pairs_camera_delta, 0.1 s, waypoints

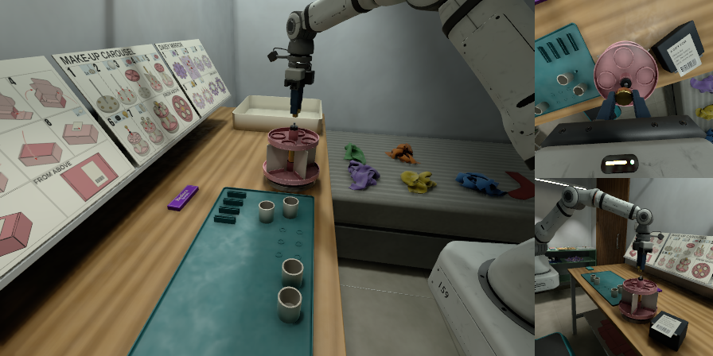R 89 -218 838, -2 87 50, 40 -45 80, 30. Camera 483, 2 -87 -50

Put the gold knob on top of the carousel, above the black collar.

position x=-1 y=+8 z=+11 rotation rx=+0.1 ry=+0.7 rz=+0.2 grip=-30
